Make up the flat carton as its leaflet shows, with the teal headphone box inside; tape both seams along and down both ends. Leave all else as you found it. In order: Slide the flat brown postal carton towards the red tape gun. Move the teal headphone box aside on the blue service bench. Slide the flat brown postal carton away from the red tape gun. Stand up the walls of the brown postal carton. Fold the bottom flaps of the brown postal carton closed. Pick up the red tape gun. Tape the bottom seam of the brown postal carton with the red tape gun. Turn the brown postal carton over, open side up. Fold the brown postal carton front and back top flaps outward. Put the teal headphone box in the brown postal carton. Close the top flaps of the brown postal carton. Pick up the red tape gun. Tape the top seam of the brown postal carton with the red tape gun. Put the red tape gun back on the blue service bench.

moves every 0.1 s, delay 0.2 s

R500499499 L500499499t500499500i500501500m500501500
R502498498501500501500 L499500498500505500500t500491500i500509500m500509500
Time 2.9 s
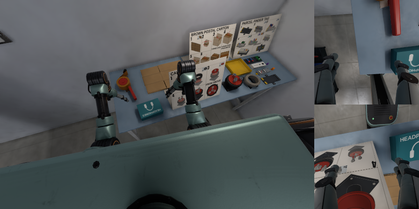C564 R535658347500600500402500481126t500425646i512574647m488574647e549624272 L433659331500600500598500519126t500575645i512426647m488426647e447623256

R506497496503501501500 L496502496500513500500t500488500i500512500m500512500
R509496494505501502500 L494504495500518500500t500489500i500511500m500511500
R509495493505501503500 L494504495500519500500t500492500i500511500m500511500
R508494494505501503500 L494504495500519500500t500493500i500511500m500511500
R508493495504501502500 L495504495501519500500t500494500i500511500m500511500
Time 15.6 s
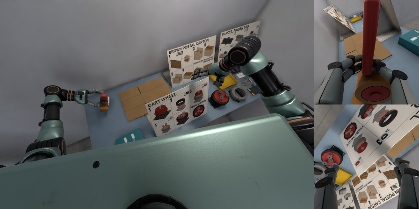C564 R567619343491597523405485528126t500425646i512574647m488574647e620593273 L414652336586548518504528404016t500518645i512485646m488484646e398611254

L483482509497489485500
L481483508497488484500
L485477506498491488500
L492461503499495494500
L500460499
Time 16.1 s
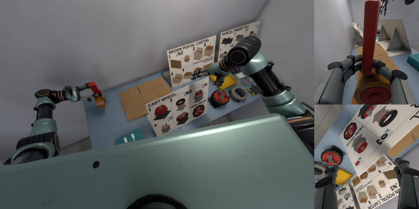C564 R567619343491597523405485528126t500425646i512574647m488574647e620592272 L405643342591524534531517406016t500518645i512485646m488484646e394606258

L502476497
hold
hold
hold
hold
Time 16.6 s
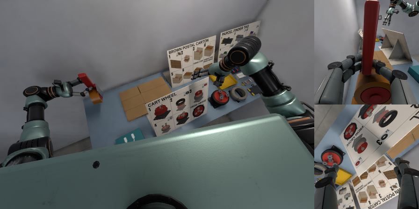C564 R567619343491597524405485528126t500425646i512574647m488574647e620592273 L403630343590519538536515408016t500518645i512485646m488484646e391605254

hold
L502497497
hold
hold
hold
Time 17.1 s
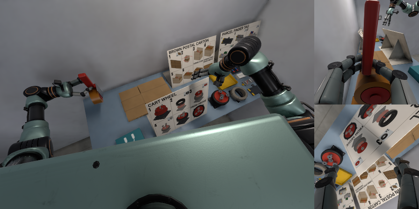C564 R567619343491597523405485528126t500425646i512574647m488574647e620592272 L403630343591519538536515408016t500518645i512485646m488484646e391605253

hold
B494503507
B483509518
Lt500481491i500512496 B470515531
B460519542
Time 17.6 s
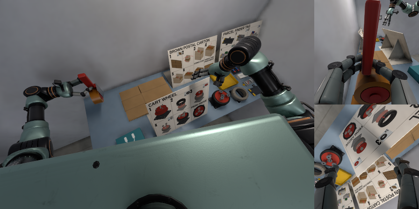C564 R567620342491597523405484528126t500425646i512574647m488574647e620592271 L403630342590519538535515408016t500518645i512485646m488484646e391605253

B451523552
B444526558
B441527561
B442526561
B445524559
